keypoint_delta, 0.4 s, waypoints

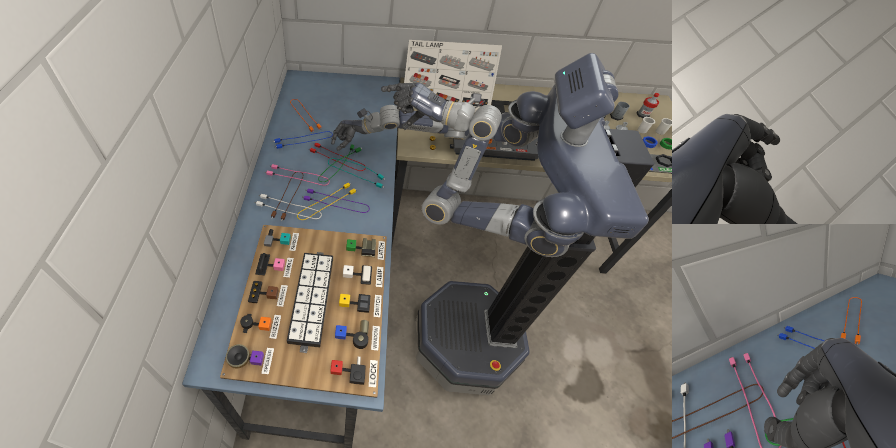R 1 1093 1236, -58 74 -34, -51 0 86, 12, tips 15 27 125, 15 66 125, 6 43 74, -10 40 66, -22 39 59. L 160 705 942, -72 62 31, 54 78 -32, 72, tips 15 12 123, 15 -105 124, 6 -43 75, -10 -40 66, -21 -39 60. Base. Camera 1289, 0 79 61, 100 0 0

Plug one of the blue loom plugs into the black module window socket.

R500500500498500504502500496t500500500i500500500m500500500r500500500l501500499 L513586565511512463541544533t500500500i500500500m500500500r500500500l500500501
